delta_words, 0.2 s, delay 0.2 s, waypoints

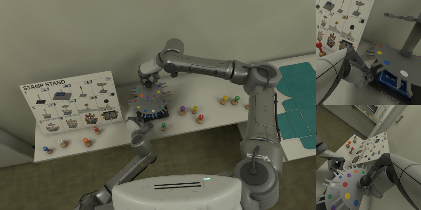R -43 907 565, 0 100 0, -100 0 -7, 19, tips 15 27 135, 17 77 136, 6 47 80, -11 44 71. L -92 1112 462, 34 76 56, 86 0 -51, 0, tips 18 -45 133, 18 -55 136, 7 -48 68, -11 -46 60. Base. Camera 1144, 0 90 44, 100 0 0

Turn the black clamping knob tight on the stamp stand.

R down 1 cw 45 close 17t502522493i503477493m500500495r500500496 L left 2 down 8 tipaway 0t502481492i504522490m500500500r500501501 B500501500
